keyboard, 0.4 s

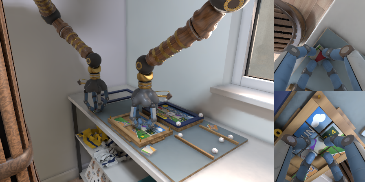R 37 431 834, 0 100 0, -81 0 -58, 40, tips 0 -30 179, 30 0 178, 0 30 179, -30 0 179. L -236 452 1079, 0 100 -1, -43 1 90, 27, tips 0 23 178, 25 1 179, 0 -24 178, -25 0 179. Base. Camera 488, 0 31 95, 100 0 0

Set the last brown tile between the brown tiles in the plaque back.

R> d25 r31 w3 e10 z2 thumb 0 -1 0 middle 0 1 0 ring -1 0 0 L> d16 r28 s11 q1 x15
